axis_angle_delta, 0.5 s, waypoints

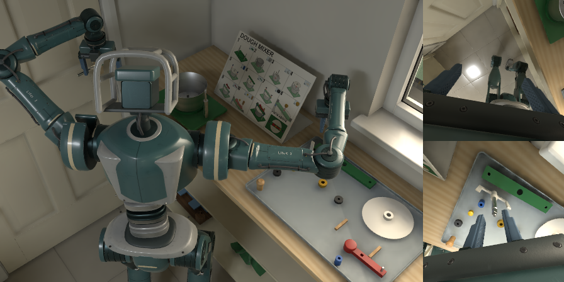R 319 -587 1004, 0 0 -100, -2 -100 0, 31. L 357 219 1176, 0 0 -100, 0 -100 0, 110. Base. Camera -907 -292 2203, 68 7 -73, 10 -100 -1

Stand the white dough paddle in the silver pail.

right position: -0.2 -0.1 -7.8; rotation: 0.00 -1.00 0.02 0.5
left position: 0.0 0.0 0.1
base: 0.0 0.0 0.0
